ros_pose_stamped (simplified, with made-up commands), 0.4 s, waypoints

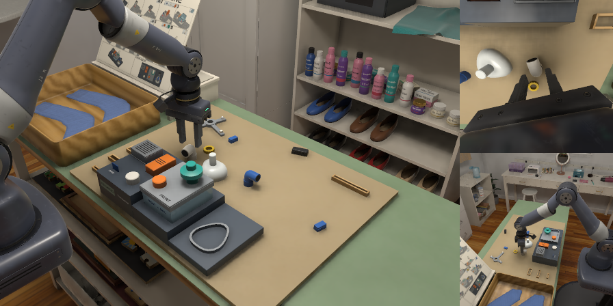R 568 17 71, 0 0 -100, -30 95 0, 38. Base. Camera -69 -800 716, 58 60 -56, 71 -70 -2
pose: {position: {x: 0.5679, y: 0.0166, z: 0.0710}, orientation: {x: -0.151, y: 0.988, z: -0.001, w: 0.000}}
gripper: {position: 0.0382}
base: {forward: 0.0000, left: 0.0000, turn_left: 0.000}

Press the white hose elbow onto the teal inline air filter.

pose: {position: {x: 0.5675, y: 0.0173, z: 0.0408}, orientation: {x: -0.151, y: 0.988, z: -0.001, w: 0.000}}
